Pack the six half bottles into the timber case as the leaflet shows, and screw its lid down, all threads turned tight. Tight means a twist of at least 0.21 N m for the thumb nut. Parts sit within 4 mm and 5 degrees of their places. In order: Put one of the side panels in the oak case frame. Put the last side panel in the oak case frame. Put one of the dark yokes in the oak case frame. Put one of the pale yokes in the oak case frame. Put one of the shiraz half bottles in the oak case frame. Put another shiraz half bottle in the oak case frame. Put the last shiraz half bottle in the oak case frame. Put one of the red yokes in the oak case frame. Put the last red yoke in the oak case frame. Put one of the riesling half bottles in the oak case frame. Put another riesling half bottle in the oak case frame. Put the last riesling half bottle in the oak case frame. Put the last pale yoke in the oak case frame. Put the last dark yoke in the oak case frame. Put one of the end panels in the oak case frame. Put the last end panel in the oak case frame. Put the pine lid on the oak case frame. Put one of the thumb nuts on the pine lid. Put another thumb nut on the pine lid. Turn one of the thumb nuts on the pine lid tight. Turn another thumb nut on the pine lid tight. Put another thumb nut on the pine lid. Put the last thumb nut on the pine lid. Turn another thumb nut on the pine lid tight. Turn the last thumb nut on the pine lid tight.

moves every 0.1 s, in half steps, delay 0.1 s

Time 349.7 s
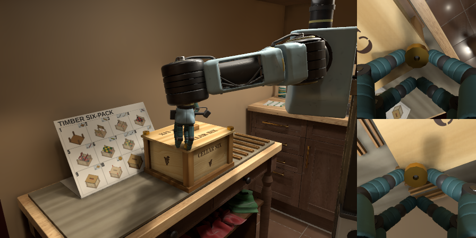C516 R507584556497600508408500461022t519480631i519519631m481507627r481493627e586531554 L500584463492600499517500402022t519520631i519481631m481493627r481507627e502519388

R495498493500436500500t500495499i500505499m500505500r500495500 L508498489500436500500t500504500i500495500m500495500r500505500
R491500491500400500500t500495499i500505499m500511502r500489502 L510498485500400500500t500505499i500494499m500488502r500511502
R490500486500372500500t500498500i500503500m500512503r500488503 L513498484500370500500t500502500i500497500m500488503r500512503
R490498482500358500500m500511503r500490503 L517498484500356500500i500499500m500489503r500511503
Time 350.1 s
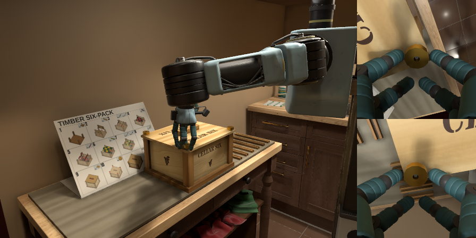C516 R506584556495600507421500438031t519475631i519523631m481512627r481488628e586530554 L500584462493600497542500409031t519524631i519477631m481488628r481512628e502520388

R495498479500352500500r500493502 L520500487500352500500m500493502
R497498477500348500500m500504501 L522500489500350500500r500504501
R504498476500348500500r500497501 L523500493500350500500
R507498479500348502500m500502501 L525498498500348500500m500498501e501510504
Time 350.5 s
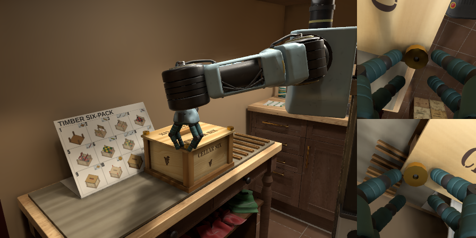C516 R504584553492600501486500401033t519475631i519524631m481522630r481478630e586529554 L503584460497600493593500464032t519524631i519476631m481477630r481523631e503522388

R511498479500348502500 L524498502500348500500e501510504
R515498480500348502500 L523498507500348500500r500501500e501510504
R519498483500348500500 L521498511500348500500e502512502
R520498487500348500500 L518500515500348500500e502510502
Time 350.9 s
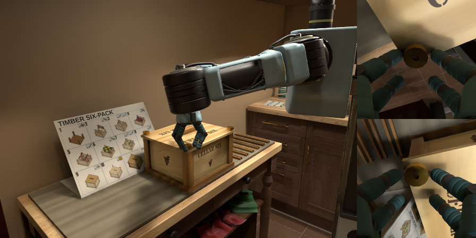C516 R505584550493600495562500422033t519475631i519524631m481524631r481476631e586528555 L506584460503600493590500543032t519524631i519476631m481476631r481523631e503523387

R522498491500348500500 L514500516500348500500
R523498495500348500500 L511498518500350498500
R524498500500348502500 L507498519500350498500
R526500504500348500500 L503498521502350500500
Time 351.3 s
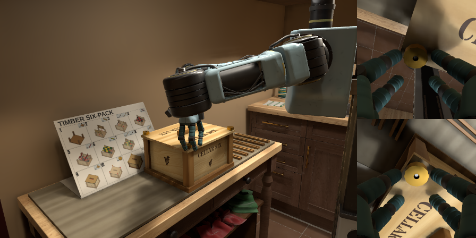C516 R508584548499600492600500491033t519475631i519524631m481524631r481476631e586527555 L508584463507600497532500595032t519524631i519476631m481475631r481524631e503525388

R525498508500348500500 L499498522502348500500
R521498511500350500500 L495500519500348500500
R518498515500350500500 L489498517500348500500
R514498516500350500500 L488500514500348498500
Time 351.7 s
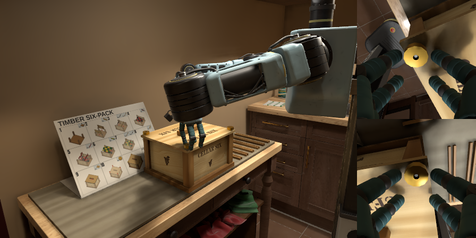C516 R512584549506600494575500566033t519475631i519524631m481524631r481476631e586525555 L508584466507600504454499589032t519524631i519476631m481475631r481524631e504527387

R509498520500348500500 L484500512502350500500
R505498521500348502500 L483498508502350500500e501508504
R501498520500348500500 L481498503500350500500e500504502
R497500520500348500500 L480498499500348500500
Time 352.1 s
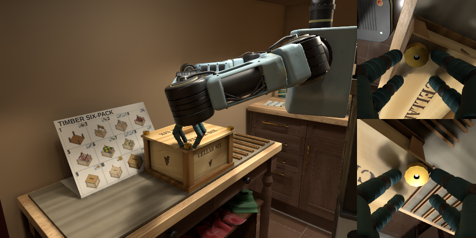C516 R513584552508600499505500600033t519475631i519524631m481524631r481476631e585523555 L506584468502600508404500528032t519524631i519476631m481475631r481524631e505529387

R493498519502348500500 L481498495500348500500
R489498517500348500500 L481500491502348500500
R486498514500348500500 L484500485502348500500
R484500510500356500500 L486500484502356500500
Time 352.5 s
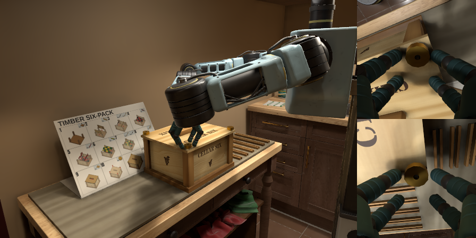C516 R512584555506600506431500573033t519475631i519524631m481524631r481476631e585522556 L502584468496600507413500451032t519524631i519476631m481475631r481524631e505530387

R489498506500394500500 L492498487500394500500
R494498501502436500500 L497498491500438500500
L501498496500472500500
hold
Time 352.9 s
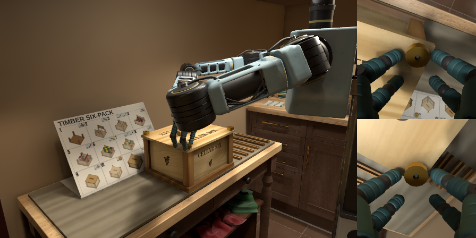C516 R509584557502600508401500516033t519475631i519524631m481524631r481476631e585521556 L500584466492600504461500408032t519524631i519476631m481475631r481524631e505532387

R502498500500498502500
hold
hold
R504500499500502500500t500506500i500495500m500495500r500505500 L502500498500502500500t500495500i500505500m500506500r500495501
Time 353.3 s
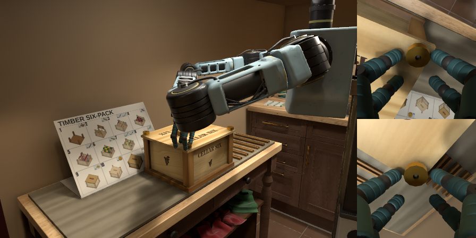C516 R509584557501600509401500513033t519475631i519524631m481524631r481476631e585521556 L500584466492600503463500407032t519524631i519476631m481475631r481524631e505532387

R504502499500506500500t500510500 L502502498500506500500r500490501
R506502499500510500500t500505500i500495500m500495500r500505500 L502502498500510500500t500495500i500505500m500506500r500495500
R507502497500518500500t500499500i500495500m500495500r500505500 L502500500500518500500t500501500i500505500m500506500r500494500
R509500497498542500500i500499500m500495500r500505500 L505500505500542500500t500498499i500503499m500503499r500497499
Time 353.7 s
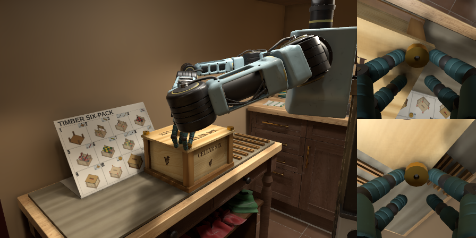C516 R510584557501600508401500516024t519481631i519521631m481520631r481480631e586521556 L500584466492600504461500408025t519521631i519479631m481481631r481518632e505532387

R513500496498572500500t500504499i500496499m500497499r500503499 L507500507500570500500t500494498i500508497m500507497r500492497
R517500492500604500500t500508498i500491497m500493497r500507497 L513500510500604500500t500492497i500511496m500509496r500490496
R520498487500628500500t500511497i500485495m500489495r500511495 L517498511500630500500t500494498i500509497m500506497r500493497
R519498483500644500500t500511496i500485494m500489495r500511495 L521498509500646500500i500509497e494480501
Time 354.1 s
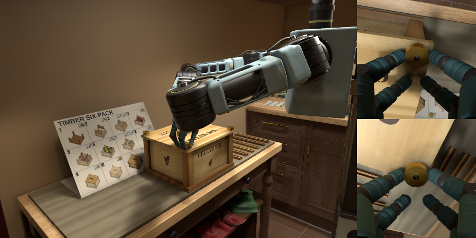C516 R511584557503600507411500545022t518481631i519519631m481515630r481486630e586522556 L501584467494600506435500424022t519519630i519481631m481488629r481511629e505532387

R515498480500652500500i500484494m500492497r500508497 L523498506500652500500t500494498i500510496m500502499r500497499e494480501
R511498477500656498500 L526498502500654500500t500493498i500512496m500503499r500497499
R506498477498656498500t500510497r500503499 L527498498500656500500t500492498i500513496m500504499r500496499
R502498476498656500500i500484494 L525498494500656500500t500491497i500514495m500505498r500496498
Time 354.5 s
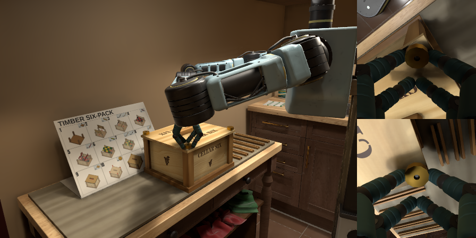C516 R513584554508600503468500595021t518482631i519519631m481507627r481494627e586523556 L504584468500600508400500492021t519519630i519482631m481491627r481506627e504529387

R498498475500656500500 L522498489500656500500
R493498477500656500500 L518498485500656500500
R489496480500656500500 L517498480500656500500m500503499
R486496484500656500500 L511498477500656500500
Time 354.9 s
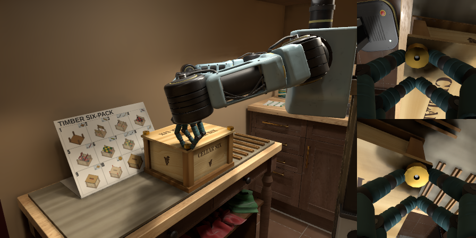C516 R513584550507600496548500588021t518482631i519519631m481507627r481494627e586525555 L507584467506600506426500568021t519519630i519482631m481493627r481505627e504528387

R484498487500656500500 L507498477500656500500
R481498491500658500500 L504498476500656500500
R481498495500658500500 L500498476500658500500
R480496501500656500500 L495498477500658500500
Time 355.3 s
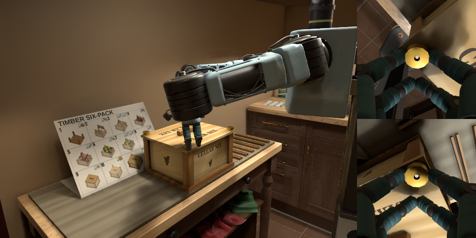C516 R509584548501600492599500513021t518482631i519519631m481507627r481494627e586526555 L509584463508600499510500599021t519519630i519482631m481492627r481505627e504526387

R481496505498656500500 L491496480500656500500
R484496510498656500500 L486496484500656500500e495482505
R486498514500656500500 L484498487500656500500e495480505
R489498517500656500500 L481498491500656500500
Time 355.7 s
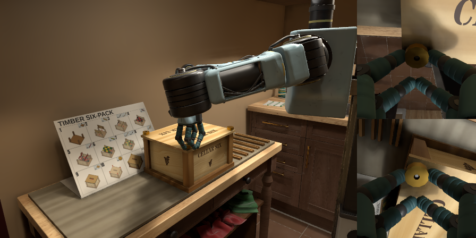C516 R506584549495600493583500444021t518482631i519519631m481507627r481494627e586527555 L507584460505600494574500567021t519519630i519482631m481492627r481505627e503525387

R493496519500656500500 L481498495500656500500
R499496520500656500500 L480498501500656500500
R503496521500658500500 L481498505500658500500
R507498519500658500500 L482498510500658500500
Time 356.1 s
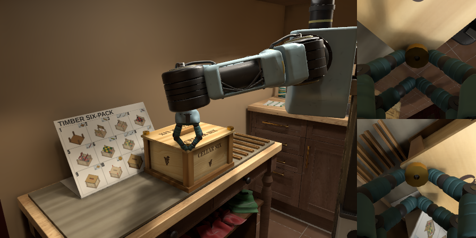C516 R504584552492600498515500401021t518482631i519519631m481507627r481494627e586528555 L504584459499600492600500491021t519519630i519482631m481492627r481505627e503522388

R511496518500658500500 L486498512500658500500
R516498517500656500500 L489498517500656500500
R518496513500648500500 L493498519500648500500
R517496509500610500500 L496498514500610500500
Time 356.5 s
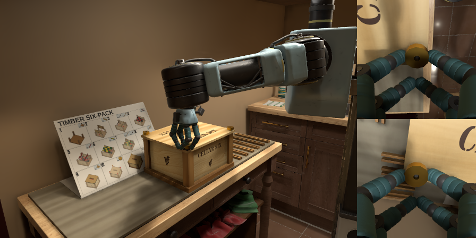C516 R505584555493600505437500422021t518482631i519519631m481507627r481494627e586529555 L500584461493600495560500420021t519519630i519482631m481492627r481505627e503520388

R512496504500566500500 L501498508500566500500
hold
hold
hold
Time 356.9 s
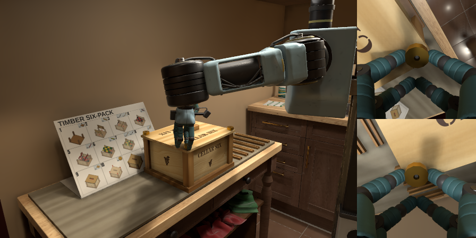C516 R507584557497600508408500460021t518482631i519519631m481507627r481494627e586530554 L499584463492600499517500401021t519519630i519482631m481492627r481505627e502520388

hold
R502496498500498500500t500508497i499488496m500498499r500502499 L502498498500498500500t500494498i500510496r500498499
R502496498500496500500t500503499i500496499m500499500r500501500 L502498498500496500500t500498500i500504499m500501500r500499500
R500496498500486500500t500499500i500501500m500501500r500499500 L503498496500486500500t500501500i500499500m500499500r500501500
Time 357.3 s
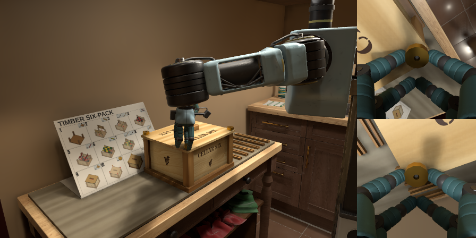C516 R507584557497600508408500460021t518481631i519519631m481507627r481493627e586530554 L499584463492600499517500401022t519519630i519481631m481492627r481506627e502520388

R499498496500472502500t500497500i500503500m500503500r500497500 L505498495498472500500t500503500i500497500m500497500r500503500
R495498493500436502500t500495500i500505500m500505500r500495500 L508498489500436500500t500505500i500495500m500495500r500505500
R492498489500400500500t500494500i500506500m500512502r500488502 L510498485500400500500t500504500
R490498484500372500500t500497500i500503500m500512503r500487503 L513498482500372500500t500501500i500498500m500492501r500509501e500502500
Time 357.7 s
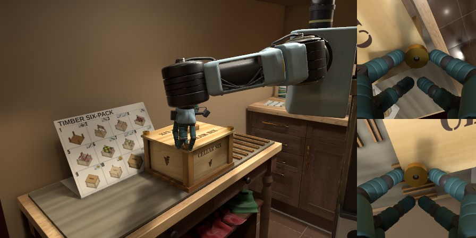C516 R506584556494600507422500437031t518476631i519524631m481512628r481488628e586529554 L500584462492600497542500409031t519524631i519477631m481488628r481510627e503520388

R491498480500356500500m500510503r500489503 L517498482500356500500i500499500m500491502r500511502
R493498479500350500500t500501500m500507502r500493502 L518498485500352500500m500491503r500510503
R497500477500348500500 L522498489500350500500m500493502r500508502
R502498476500350502500 L525498494500348500500t500501500
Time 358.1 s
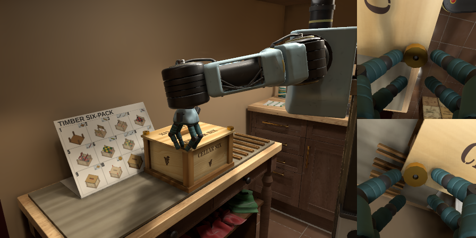C516 R504584553492600502478500402033t518475631i519525631m481522631r481478631e586528555 L502584460496600493589500455031t519524631i519476631m481480630r481520630e503521388

R506498477500350502500 L525498498498348500500m500497501r500503501
R511498477502348502500r500499500 L524500504498348500500r500502501
R515498480502348502500m500501500 L523500507500350500500
R518498485502348500500 L521498511500350500500
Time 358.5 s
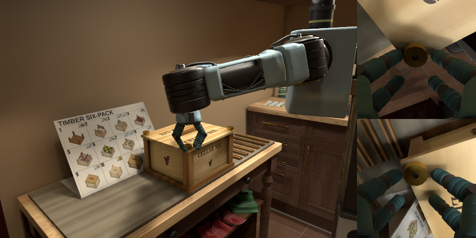C516 R505584550493600495555500416033t518476631i519525631m481524631r481476631e586527555 L506584460503600492594500533032t519524631i519476631m481476631r481524631e503523388

R522498487500348500500 L520498513500350500500
R524498489500348500500 L516498517500348500500
R525498494500348500500 L511500520500348500500e502508502
R524498500500348500500 L507500521500348500500e501508504
